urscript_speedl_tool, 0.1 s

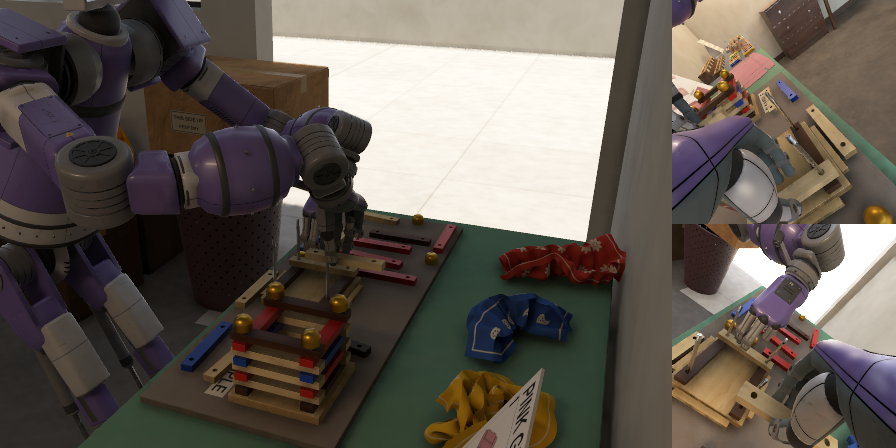R 4 490 1024, 1 100 -1, 37 1 93, 15, tips 15 32 124, 24 61 125, 6 62 125, -10 42 56. L -28 555 1187, 1 100 0, 39 -1 92, 24, tips 15 -27 125, 24 -67 125, 7 -67 125, -11 -42 57. Base. Camera 634, 0 39 92, 100 -1 0

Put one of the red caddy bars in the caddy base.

speedl(in_tool([0.220, 0.076, -0.055, 0.00, 0.00, 0.00]), a=5) # right
rq_move(254) # right
set_thumb([0.000, 0.000, 0.000]) # right
set_index([0.000, 0.000, 0.000]) # right
set_middle([0.000, 0.000, 0.000]) # right
set_ring([0.000, 0.000, 0.000]) # right
speedl(in_tool([-0.093, 0.211, -0.071, 0.04, 0.01, 0.20]), a=5) # left
rq_move(183) # left
set_thumb([0.000, 0.000, 0.000]) # left
set_index([0.000, -0.010, 0.000]) # left
set_middle([0.000, 0.000, 0.000]) # left
set_ring([0.005, 0.010, 0.015]) # left
set_base([0.000, 0.000, 0.00])
